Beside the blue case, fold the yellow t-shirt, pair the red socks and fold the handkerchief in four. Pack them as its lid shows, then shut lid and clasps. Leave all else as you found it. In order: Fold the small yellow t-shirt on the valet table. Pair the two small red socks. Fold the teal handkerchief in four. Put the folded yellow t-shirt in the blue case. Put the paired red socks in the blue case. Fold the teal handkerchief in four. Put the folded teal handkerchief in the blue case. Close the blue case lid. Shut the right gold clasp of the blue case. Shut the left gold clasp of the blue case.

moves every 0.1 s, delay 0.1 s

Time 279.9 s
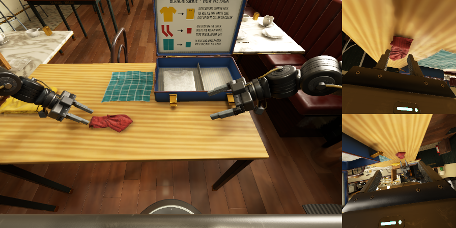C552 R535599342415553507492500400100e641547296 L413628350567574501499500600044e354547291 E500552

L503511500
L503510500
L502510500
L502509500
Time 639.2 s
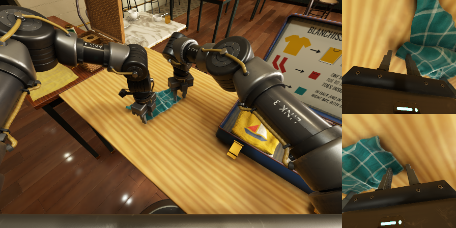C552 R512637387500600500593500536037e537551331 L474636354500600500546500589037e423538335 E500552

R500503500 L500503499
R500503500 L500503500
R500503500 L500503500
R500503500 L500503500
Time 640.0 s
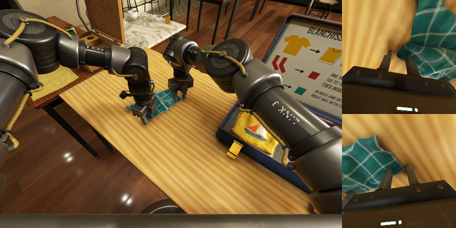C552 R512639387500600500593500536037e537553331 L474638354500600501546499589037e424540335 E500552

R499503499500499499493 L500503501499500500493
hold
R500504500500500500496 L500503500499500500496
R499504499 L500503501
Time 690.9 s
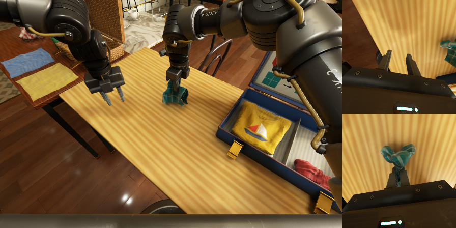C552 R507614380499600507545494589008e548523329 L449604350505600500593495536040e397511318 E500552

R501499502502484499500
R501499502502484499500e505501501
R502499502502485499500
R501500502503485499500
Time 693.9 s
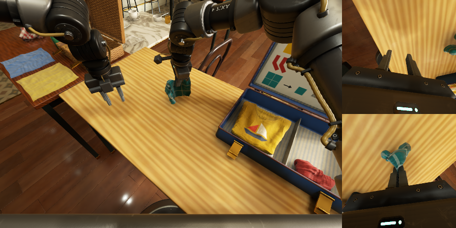C552 R508611384495598520477479595003e553519329 L449604350505600500593495536040e397511318 E500552

R498487508504500501500
R498486509505500501500
R498485509505500501500
R498484509504500501500
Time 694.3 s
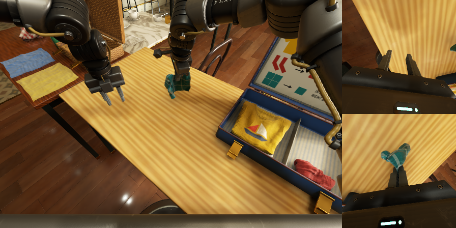C552 R508605388494596526477474594003e554517328 L449604350505600500593495536040e397511318 E500552

R499484510504500501500
R499484510505500501500
R498485510505500501500
R498485509504500502500
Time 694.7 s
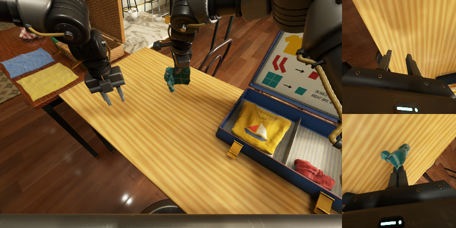C552 R507599392493595532478467592003e554514327 L449604350505600500593495536040e397511318 E500552

R498486509504500501500
R499487508504500501500
R499489507504500501500
R500490506503500501500
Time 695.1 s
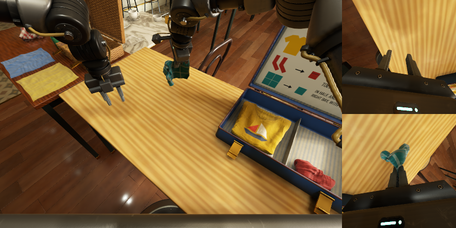C552 R506593395491593537478462590003e554512326 L449604350505600500593495536040e397511318 E500552

R500492505502500501500
R500495503
R500498501501500500500
hold
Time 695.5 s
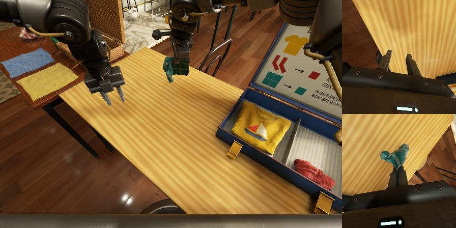C552 R506591397490591539479459589003e555510326 L449604350505600500593495536040e397511318 E500552

hold
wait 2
B500500495
B500500486
B500500474
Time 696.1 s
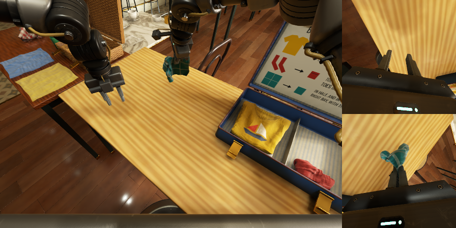C552 R506591397491591540479459589003e554510326 L449604350505600500593495536040e397511318 E500552

R502500500 B500500464
R503500500 L503500500 B500500454
B500500446
B500500438
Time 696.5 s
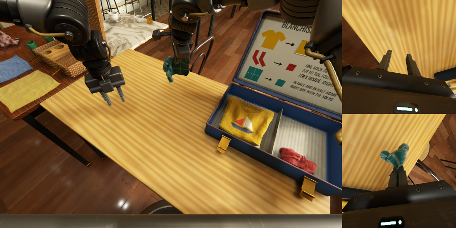C552 R507591397491591540479459589003e553510327 L449604350505600500593495536040e395511316 E500552

R501499500 L501499500 B500500431
B500500425
B500500421
R501500499 B500500418
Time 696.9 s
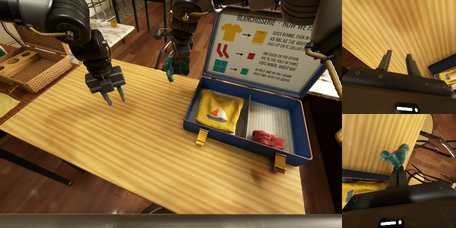C552 R507591397491591540479459589003e552510327 L449604350505600500593495536040e395511315 E500552

R501500499 B500500418
L500500500 B500500418
B500500421
B500500423
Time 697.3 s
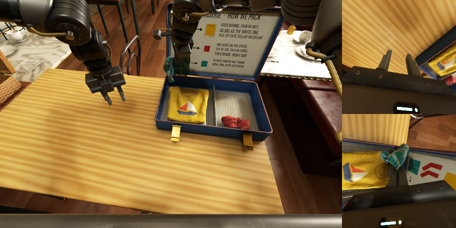C552 R507591397490591540479459589003e552510327 L449604351505600500593495536040e395511316 E500552

B500500426
B500500432
B500500440
L499499499 B500500448
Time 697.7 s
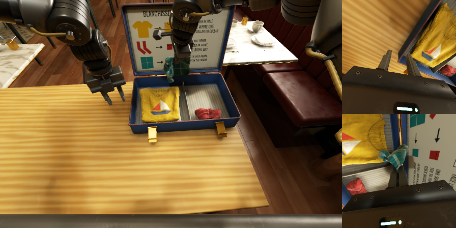C552 R507591397490591540479459589003e553510327 L449604351505600500593495536040e395511316 E500552

R498499500 B500500457
B500500467
R498500499 L499500499 B500500478
L498500499 B500500488
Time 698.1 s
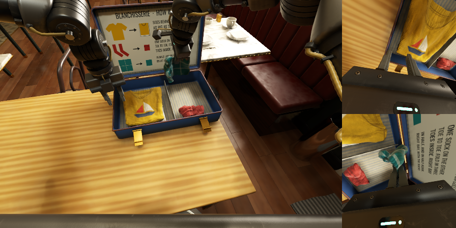C552 R506591397490591540479459589003e554510326 L449603351505600500593495536040e396511318 E500552

R498500500
R498499500 L498500500
hold
hold
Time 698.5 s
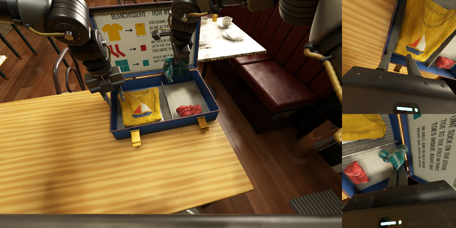C552 R506591397491591540479459589003e555510326 L449603351505600500593495536040e397511319 E500552

hold
hold
hold
R499505503504500501500
R499511507508500502500
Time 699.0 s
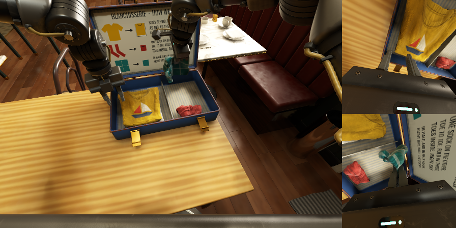C552 R506591397491591540479459589003e554510325 L449603351505600500593495536040e397511318 E500552

R500514509509501502500
R501514508508501502500
R500514507508500502500
R499515506508500502500e509514506
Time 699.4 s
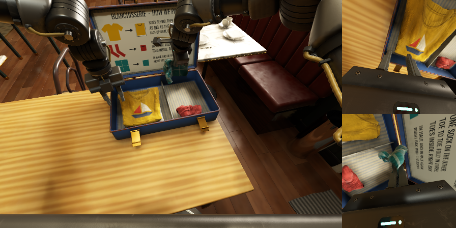C552 R506596400489586550481449584003e557514327 L449603350505600500593495536040e397511318 E500552

R500515505507500502500e510518508
R500515504506500502500e508517507
R501516504505500501500e505514505
R501517503505500501500
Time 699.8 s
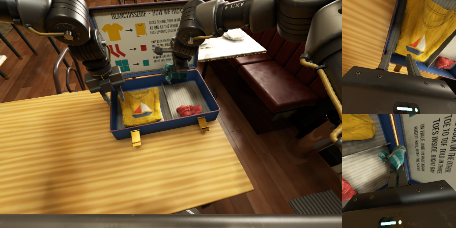C552 R506602403486580558482440578003e561520330 L449603351505600500593495536040e397511318 E500552

R500516503505500501500
R500517502504500501500
R500517501503500501500
R501517500503500501500e505517505
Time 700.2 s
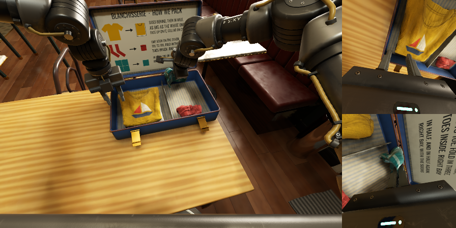C552 R506609404486576563483435574003e562525332 L449603351505600500593495536040e397511318 E500552

R503514498e509515504
R505510496e510511503
R507506494e508506502
R507507493e508504501
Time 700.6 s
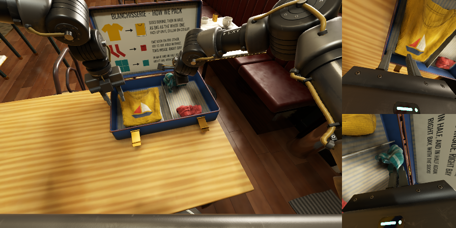C552 R507615403485574565483433572003e565531333 L449604350505600500593495536040e397511318 E500552

R506507493e507504501
R506507493
R506507493
R506507492499500500500
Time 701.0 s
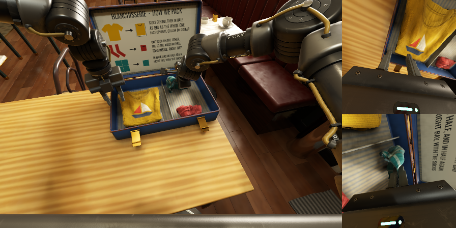C552 R510618400485574565483433572003e568532333 L449604351505600500593495536040e397511318 E500552

R507508492498500499500
R507508492497500499500
R507508491497500499500
R507508491497500499500
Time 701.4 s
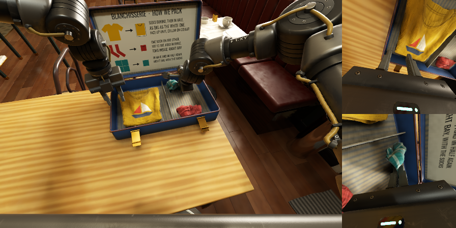C552 R512621397485576563483435574003e570533333 L449604351505600500593495536040e397511319 E500552

R507509492496500499500
R506508492496500499500
R506508492496500499500
R505508492496500499500
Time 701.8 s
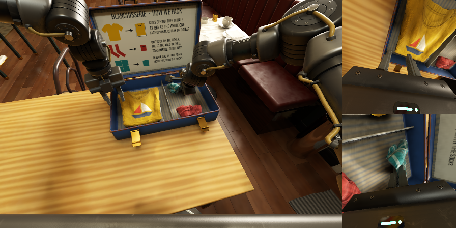C552 R515624394486579559482439577003e572534333 L449604351505600500593495536040e397511319 E500552

R505508493496501499500
R505507493496501499500
R505507494497500499500
R505506494497500500500
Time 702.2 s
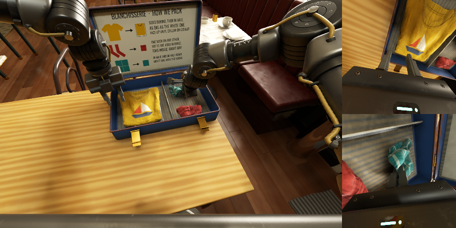C552 R517628391488583555482444581003e573535333 L449604351505600500593495536040e397511319 E500552

R504506494497500500500
R503505494497500499500
R503505495
R503505495498500500500
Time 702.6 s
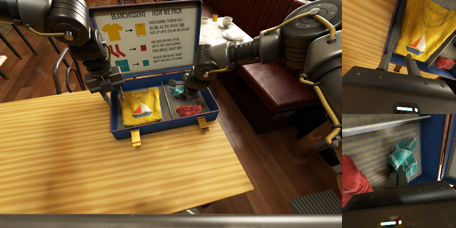C552 R519631388489585551481448583003e574536334 L449604351505600500593495536040e397511318 E500552

R503505495498500500500
R502504496498500500500
R501502497
hold
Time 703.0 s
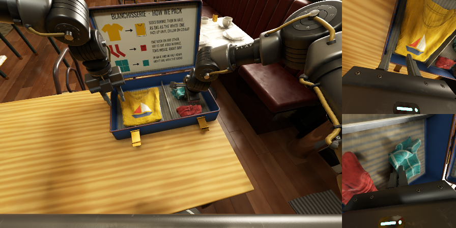C552 R520632386489586549481450584003e575536334 L449604351505600500593495536040e397511319 E500552

hold
hold
R501501500500500500507
R501502500500500499512
R501503499498500499500
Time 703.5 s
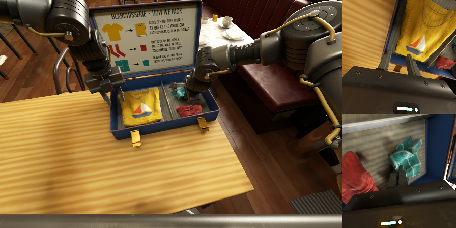C552 R520633386489587549481450584006e575537334 L449604351505600500593495536040e397511319 E500552

R500502497496500499506
R501502495494500499500
R501501494493500498504
R502500494492500498500
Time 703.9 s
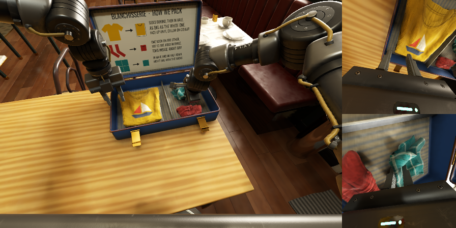C552 R520634385490589544480454587019e574537334 L449604351505600500593495536040e397511319 E500552

R502500493491500498503
R502500492491500498500
R502499491491500498500
R502498492491500498500
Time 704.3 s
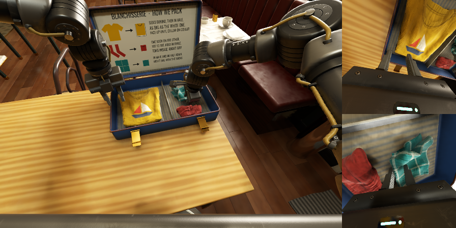C552 R521634382493594533479466592026e572536334 L449604351505600500593495536040e397511319 E500552

R502497492490500498500
R502496493490500497500
R501494494491500497500
R501491495492500498500
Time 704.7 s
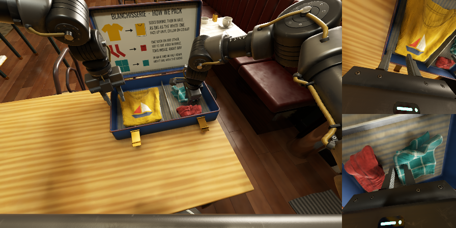C552 R522633379496598520478480595026e569535334 L449604351505600500593495536040e397511319 E500552

R501488496492500498500
R500483499494500499500
R499480502495500499494
R498478505
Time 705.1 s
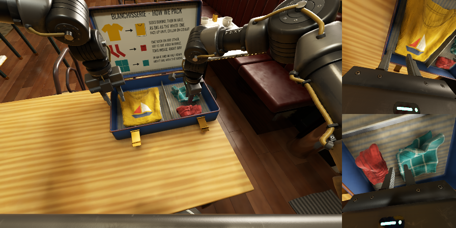C552 R522628378498600509478490597026e565532333 L449604351505600500593495536040e397511319 E500552

R498478508499500500488
R498477512502500500500
R497479515504500500500
R496483516504500501500
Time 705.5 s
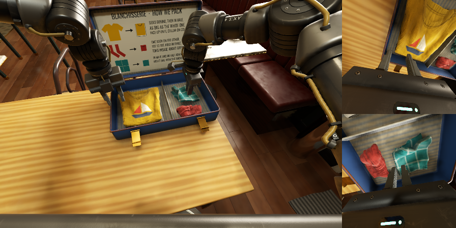C552 R521619381498600508478492597014e562527332 L449604351505600500593495536040e397511319 E500552

R496487516504500501500
R498493510503500501500
hold
hold
